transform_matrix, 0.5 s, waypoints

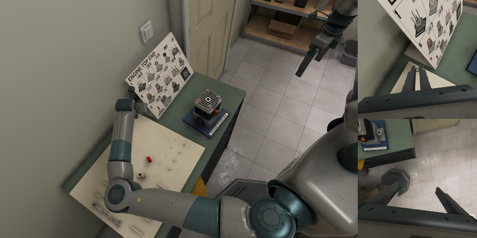R 353 -399 328, 0 0 -100, 0 -100 0, 128. L 792 261 114, 42 -27 -87, -56 -83 -1, 12. Base. Camera 168 412 988, 44 -27 -86, -62 -78 -6
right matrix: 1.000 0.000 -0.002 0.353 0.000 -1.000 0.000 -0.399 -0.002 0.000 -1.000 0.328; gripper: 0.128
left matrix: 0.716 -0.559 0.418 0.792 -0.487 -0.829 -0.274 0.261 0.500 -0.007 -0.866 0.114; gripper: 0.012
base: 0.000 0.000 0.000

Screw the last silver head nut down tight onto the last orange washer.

right matrix: 1.000 0.000 -0.003 0.354 0.000 -1.000 0.001 -0.400 -0.003 -0.001 -1.000 0.328
left matrix: 0.880 -0.077 0.468 0.670 -0.068 -0.997 -0.037 0.115 0.469 0.001 -0.883 0.200; gripper: 0.000
